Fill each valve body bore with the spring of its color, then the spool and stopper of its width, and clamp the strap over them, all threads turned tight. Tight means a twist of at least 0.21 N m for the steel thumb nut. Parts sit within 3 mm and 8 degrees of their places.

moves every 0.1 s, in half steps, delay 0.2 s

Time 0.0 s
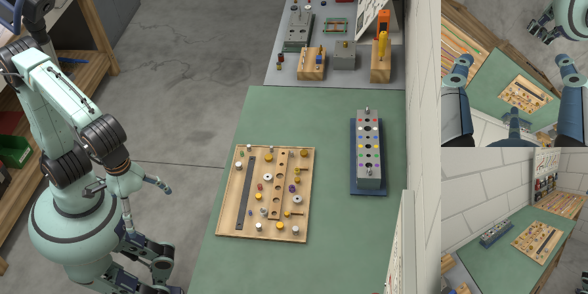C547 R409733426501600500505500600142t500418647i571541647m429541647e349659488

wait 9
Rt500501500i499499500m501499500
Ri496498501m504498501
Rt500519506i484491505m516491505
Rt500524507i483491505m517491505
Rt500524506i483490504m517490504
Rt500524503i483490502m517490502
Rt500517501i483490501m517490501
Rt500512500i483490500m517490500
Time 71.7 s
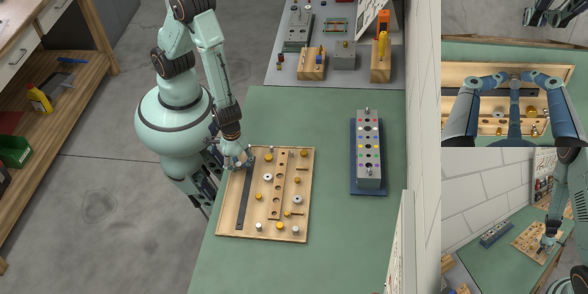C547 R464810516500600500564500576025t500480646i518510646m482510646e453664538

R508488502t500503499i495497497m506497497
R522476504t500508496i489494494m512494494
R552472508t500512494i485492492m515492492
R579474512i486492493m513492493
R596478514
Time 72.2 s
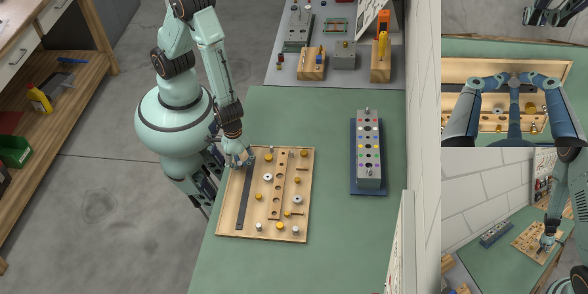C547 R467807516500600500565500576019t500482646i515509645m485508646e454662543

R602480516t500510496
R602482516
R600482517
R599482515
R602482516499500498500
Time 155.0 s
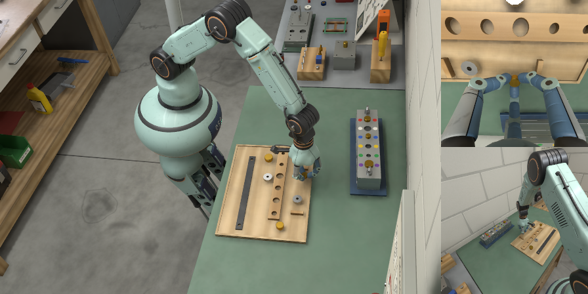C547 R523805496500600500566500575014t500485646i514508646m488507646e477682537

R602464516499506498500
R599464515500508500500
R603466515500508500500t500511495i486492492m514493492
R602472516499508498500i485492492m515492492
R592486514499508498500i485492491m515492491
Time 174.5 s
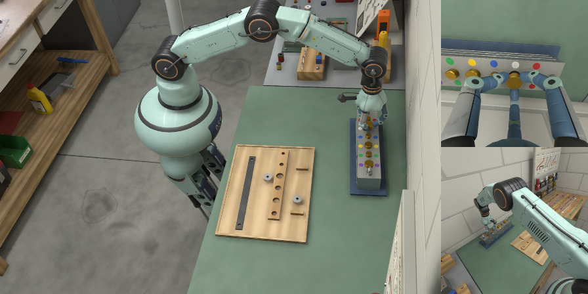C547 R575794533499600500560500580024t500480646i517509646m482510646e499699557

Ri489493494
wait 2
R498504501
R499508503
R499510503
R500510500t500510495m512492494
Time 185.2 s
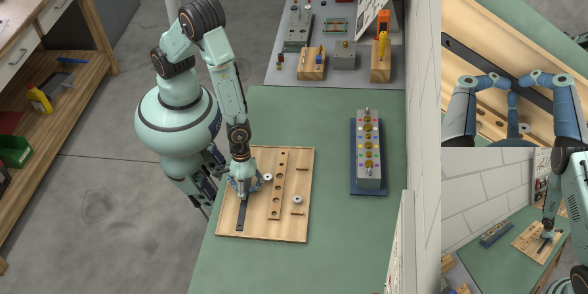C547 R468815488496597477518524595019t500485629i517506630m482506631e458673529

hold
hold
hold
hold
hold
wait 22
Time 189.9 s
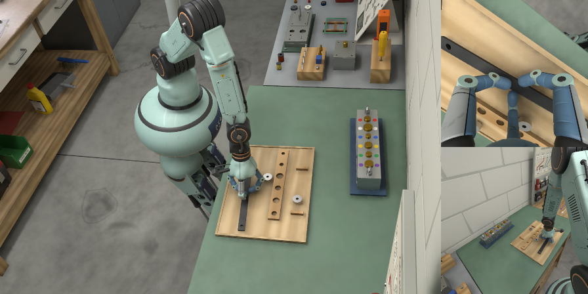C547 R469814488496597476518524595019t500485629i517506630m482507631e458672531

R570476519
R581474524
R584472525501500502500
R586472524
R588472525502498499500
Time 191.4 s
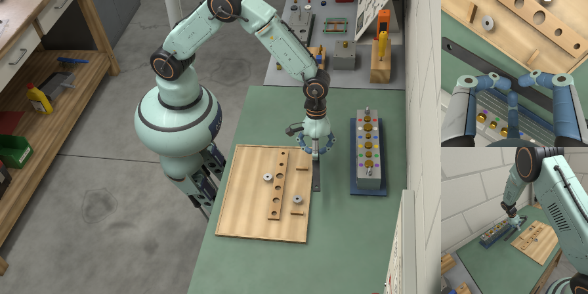C547 R533793505494597478515523596019t500485629i517505630m482507631e480676552

R588484525
R588488525
R586492524500498500500
R580494523
R567498518
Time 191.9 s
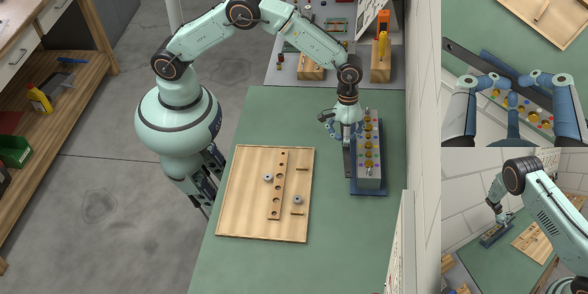C547 R557789512493598479514522597019t500485629i517505630m482507631e492688554

R551498515
R533498510500498500500
R518498504
hold
hold
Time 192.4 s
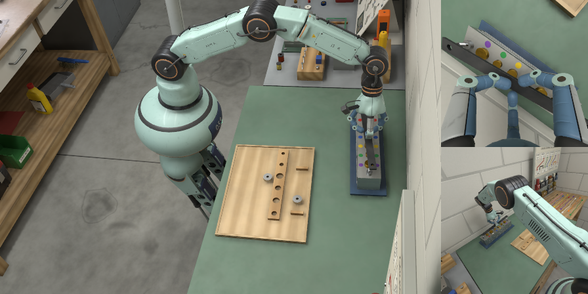C547 R572789516493597479512522597019t500485629i517505630m482507631e499699556

hold
hold
hold
hold
hold
hold
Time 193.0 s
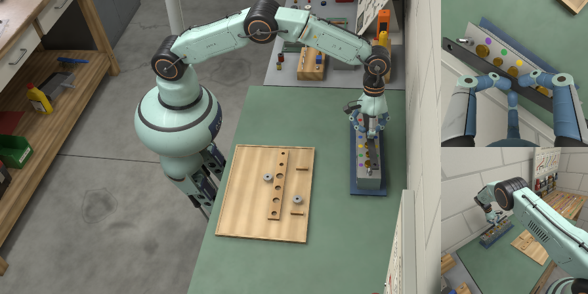C547 R572789516493597479512522597019t500485629i517505630m482507631e499699556

hold
hold
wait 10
R501498502498506496500
R498498501495510491500
R496502502494512489500
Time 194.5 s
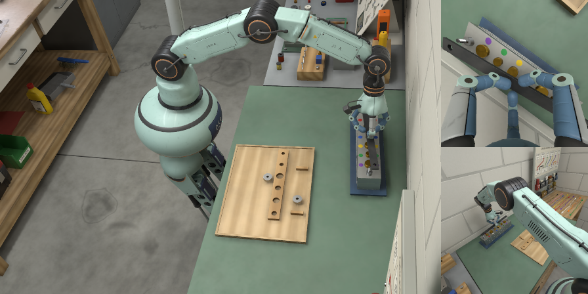C547 R572789516493597479513522597019t500485629i517505630m482507631e499699556

R496504502495512491500
R500504500497508495500
hold
hold
R498498501
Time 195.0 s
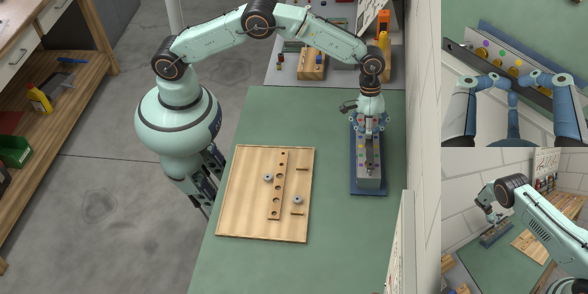C547 R572790516498597475523525594019t500485629i517505630m482507631e497695557

hold
hold
hold
hold
hold
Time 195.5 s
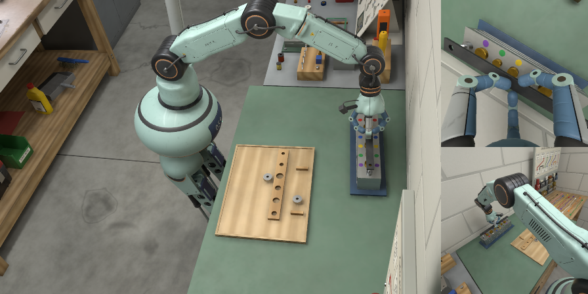C547 R572790516498597475523525594019t500485629i517505630m482507631e497695557

hold
hold
hold
hold
hold
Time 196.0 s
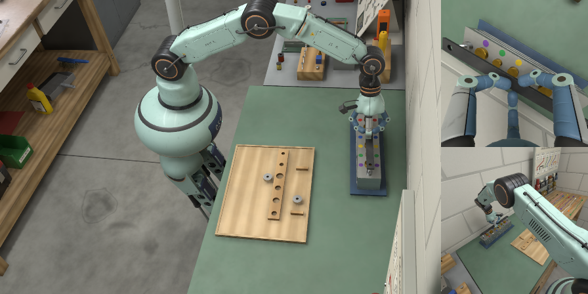C547 R572790516498597475523525594019t500485629i517505630m482507631e497695557

hold
hold
hold
hold
hold
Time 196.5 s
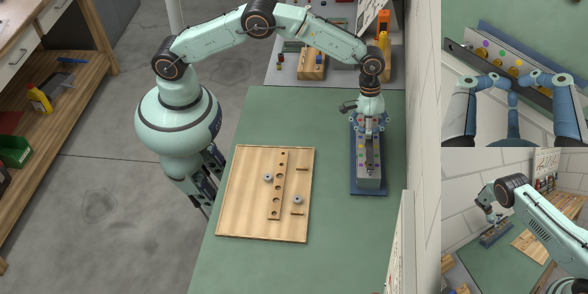C547 R572790516498597475523525594019t500485629i517505630m482507631e497695557

hold
R499500498
R498504496
R499506498
R500506500
R500506500
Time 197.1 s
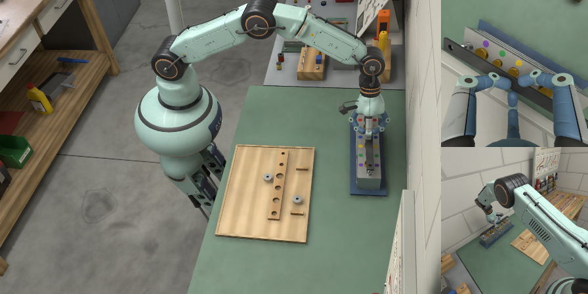C547 R572791516498597475523525594019t500485629i517505630m482507631e497696556

R500506500
hold
hold
hold
hold
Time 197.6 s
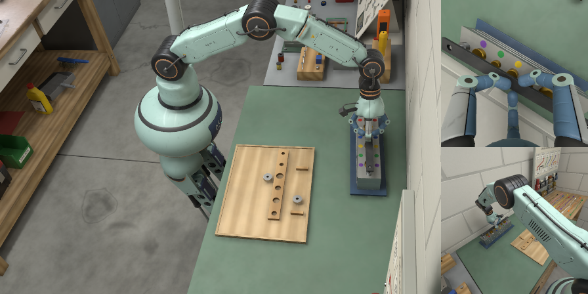C547 R572792516498597475523525594019t500485629i517505630m482507631e498697556

hold
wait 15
R499502498
R500506500
R500508500
R500508500
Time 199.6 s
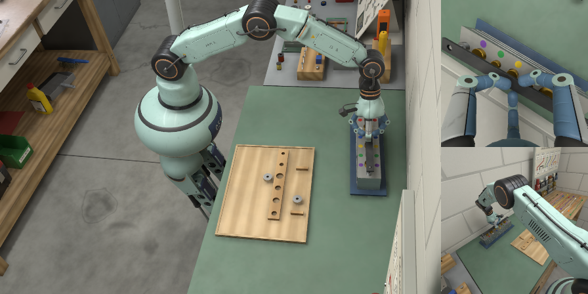C547 R572793516498597475523525594019t500485629i517506631m482507631e498697556

R500508500
R500508500
R501508502
R501508502
hold
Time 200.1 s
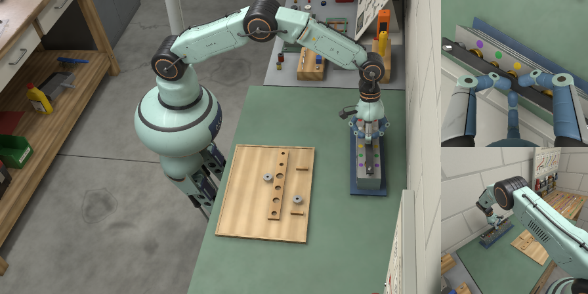C547 R572795516498597475523525594019t500485629i517505630m482506631e499698556

hold
Rm510499495
hold
R500500500
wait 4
Ri492499496m509498495
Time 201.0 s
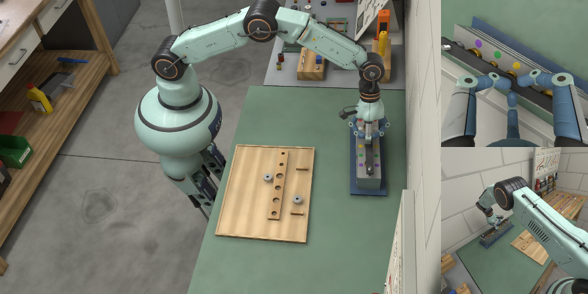C547 R572796516498597475523524594019t500485629i517505630m482506631e499698556

R500500500t500495502i497502499m504501498
R500502500t500490503i504505501m497505501
Rt500489503i507507502m494506502
Rt500493502i507508502m494506502
Ri504505501
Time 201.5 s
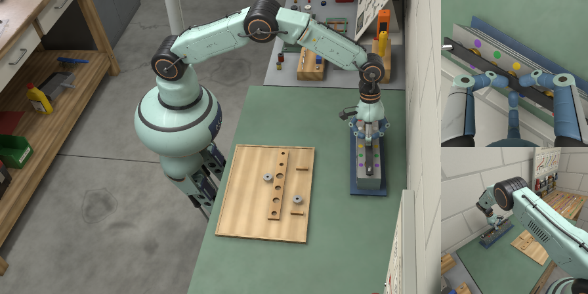C547 R572796516498597475523525594030t500476632i520509631m480510632e499699556

Rm499502500
hold
Ri499500500
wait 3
R500494500503500501500
R500484500506500499500
R499470498511500499500
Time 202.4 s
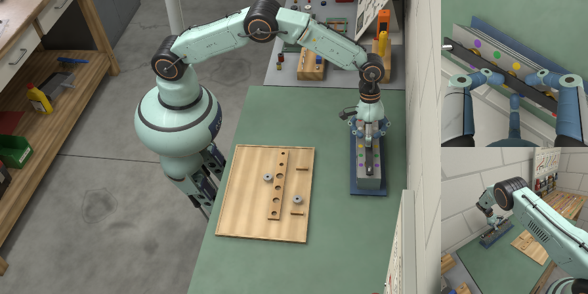C547 R572796516498597476523524594038t500473633i523514632m477514632e499699556

R499458498512500501500
R499458498512500501500
R500470500511500499500
R500482500508500498500
R502492499504500500500
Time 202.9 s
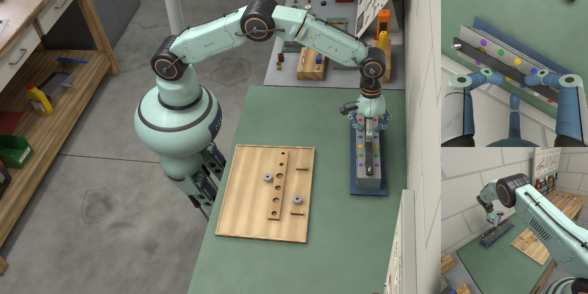C547 R572787516499599485523515596038t500473633i523514632m477514632e496695554

hold
hold
hold
Rt500498502i502500502m499501502
Rt500488509i511506510m490506510
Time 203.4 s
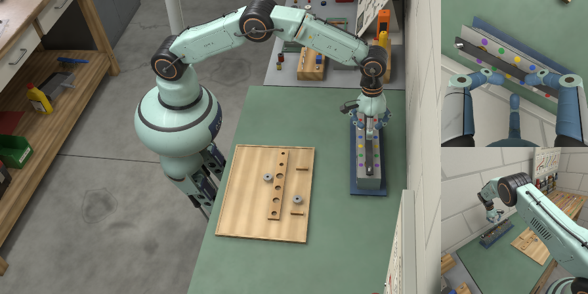C547 R572786516499599487523512596038t500473633i523514632m477514632e496696553

Rt500469515i527516515m473515515
Rt500456512i536521512m464520512
Rt500460504i532518505m468518505
Ri521512499m479512499
Rt500490498i512506498m488507498
hold
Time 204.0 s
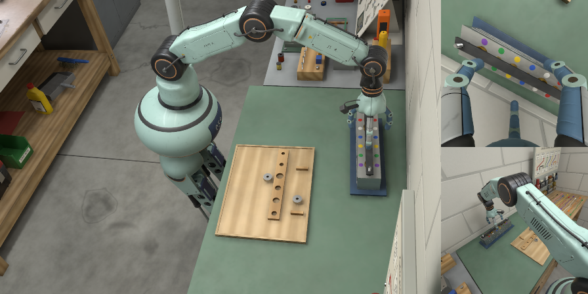C547 R572786516499599487523512596132t500424648i563536649m437536649e496696553

hold
Rt500499498i500500499m500500499
Rt500514505i490495504m510494504
Rt500514505
Rt500514504i490495503m510494503
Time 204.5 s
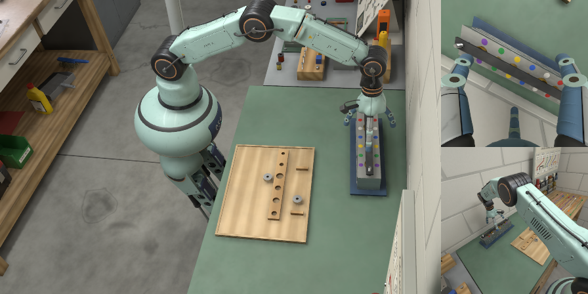C547 R572786516499599487523512596142t500419646i570540647m430540647e496696553

Rt500514503i490494503m510494503
Rt500514502i490494502m510494502
Rt500514502i490494502m510494502
Rt500513501i490494501m510494501
Rt500511500i490494501m510494501
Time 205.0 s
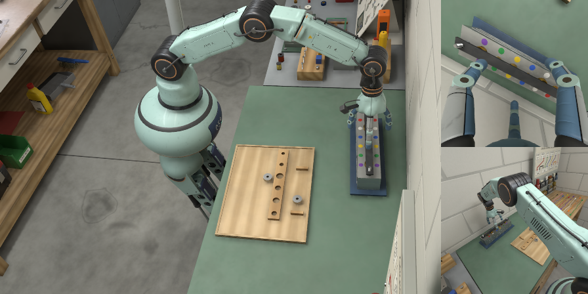C547 R572786516499599487523512596105t500444653i554531652m446531652e496696553

Ri490494501m510494501
Rt500505499i490494500m510494500
Rt500506499i490494500m510495500
R497500499t500516494i512507498m487508498
R483500489502500499500t500519494i499500497m501500497
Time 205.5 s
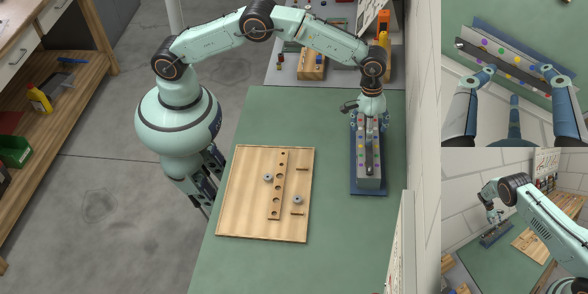C547 R572786516499599487523512596072t500458653i539522653m461522653e496696553

R465500478503498501500t500508495i486492494m514492494
R442504461504496500500t500501498i481489495m519489495
R421510447504496500500m513493496
R410514439504496500500
R409518440504494500500
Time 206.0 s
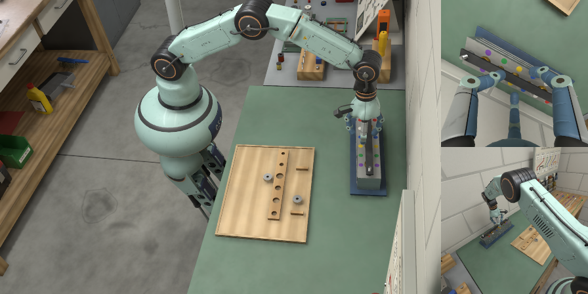C547 R563787510499599490522510597044t500473647i527516648m473516648e490688549

R411524441504494500500
R413530440504494500500
R415532444505494502500
R415532444505494502500
R412534443504496500500
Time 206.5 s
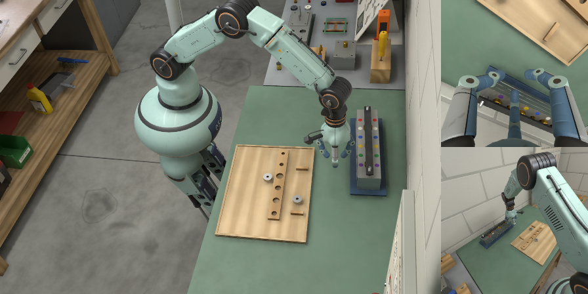C547 R538793494501600494516506598040t500473647i525514647m476514647e479682539

R415534444504496500500
R422530449504494503500
R435526456504496503500
R452520467503496501500
R469512480503496501500
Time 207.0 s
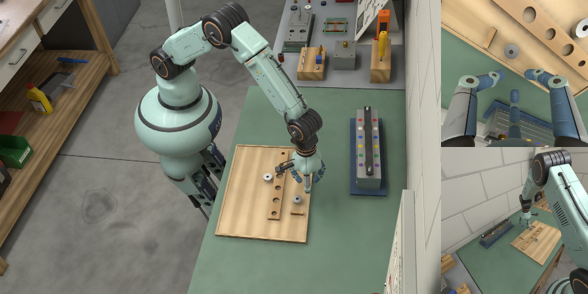C547 R516802480500600499511501599040t500473647i525514647m476514647e471683529

R486506491
R496502497
hold
hold
hold
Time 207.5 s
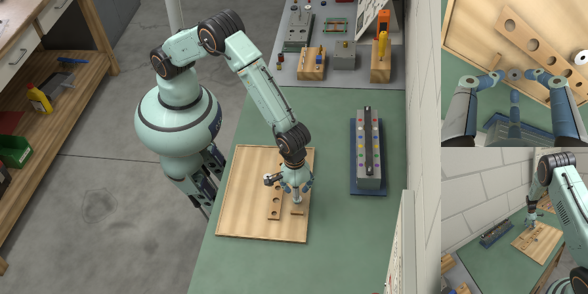C547 R510804476500600500510500600040t500473647i525514647m476514647e470684526

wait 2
R500508500
R500516500
R500526500
R501530502
R499526503
R500516500
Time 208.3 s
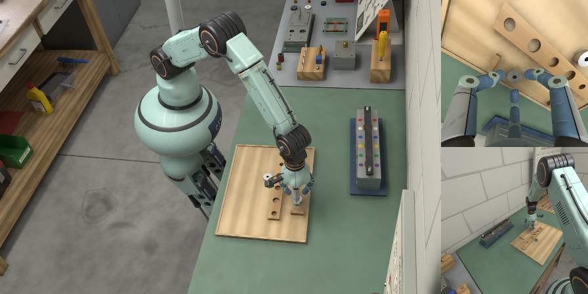C547 R510808476500600500510500600040t500473647i525514647m476514647e471687525

hold
R500502500
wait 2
R500502500t500505500i495497499m504497500
R500504500
Rt500505500i495497500m504497500
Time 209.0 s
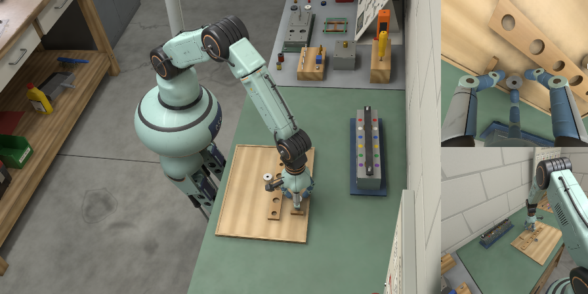C547 R510811476500600500510500600040t500473647i524514647m476514646e472688524

Rt500504500i496498500m504497500
Rt500503499i497498499m503498499
R501498502t500508497i491495496m509495496
R513488502500502500500t500513494i484491491m516491491
R527474504500506500500t500513494i484490491m517491491
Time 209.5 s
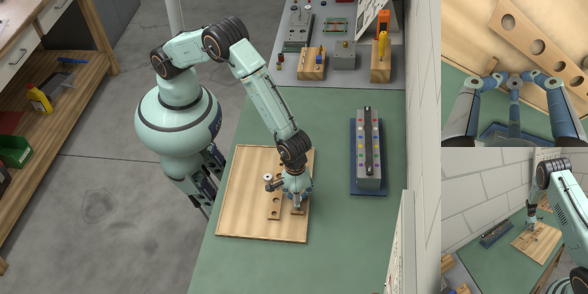C547 R510812476500600500510500600027t500479647i519511647m481511647e472688524

R554458507500512500500m515491492
R577448513500518500500i484491491m516490491
R592444514500524500500t500513494i483491491
R594442515499526498500
R593444516499528498500
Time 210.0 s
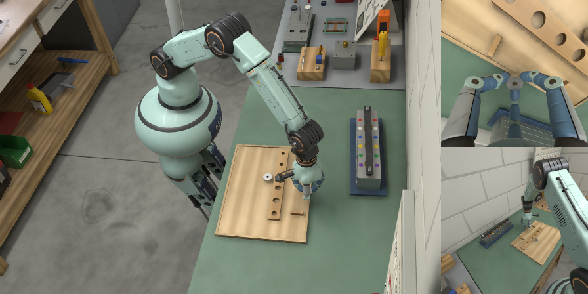C547 R524802478500600500521500598024t500480646i518510646m483510645e476688529

R594444515500530500500
R599450515500530500500
R599458515500528500500
R594472515500528500500
R582488513499526498500
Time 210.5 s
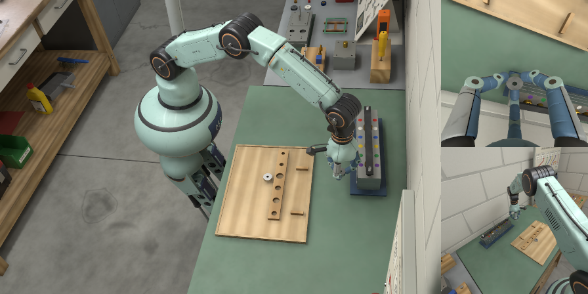C547 R550787482500600500546500589024t500481646i518510646m483510645e487698533

R559500509499524498500
R535506506499520498500
R516506500
hold
hold
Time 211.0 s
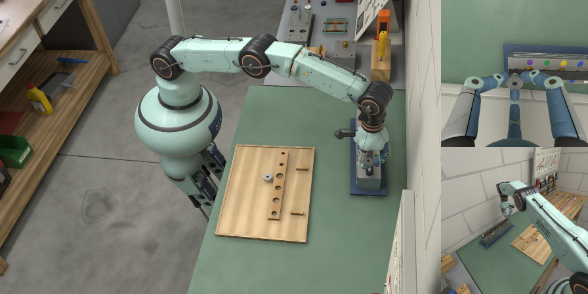C547 R566785485500600500564500577024t500481646i518510646m483510645e494715533

Ri482492491m515489492
hold
hold
hold
R500502500i485491492
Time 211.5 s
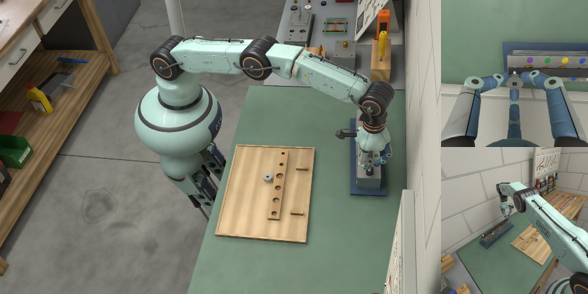C547 R566785485500600500564500577024t500481646i517511645m482509646e494715533

R502506499
R502510499
R502512499
R500512500
R500512500m516491491
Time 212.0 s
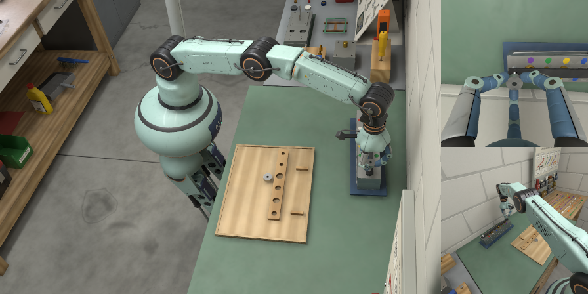C547 R567787484500600500564500577024t500480646i517510645m482509646e495716532

R500512500
R500512500
R500510500
R500506500
hold
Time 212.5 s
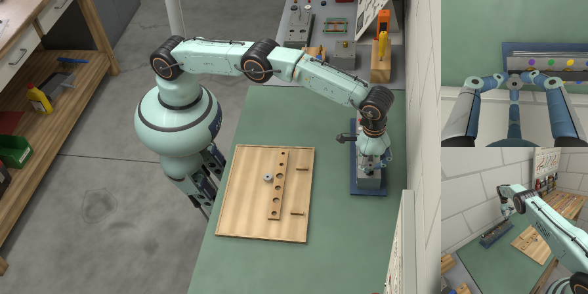C547 R567790484500600500564500577024t500480646i517510646m482510646e495717532

R500500500
hold
hold
hold
R500500500
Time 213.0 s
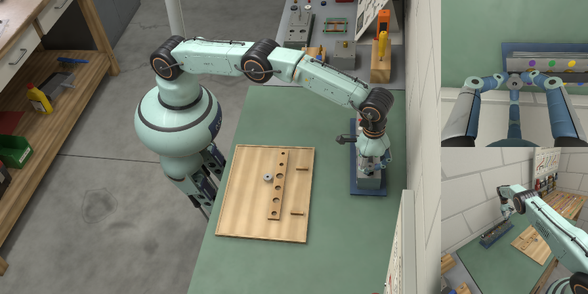C547 R566791485500600500564500577024t500481646i517510646m482510645e495717532

R500502500
hold
R500504500
hold
R500500500
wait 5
R500500500500518500500
R500500500500540500500
R500500500500570500500
R500500500500598500500
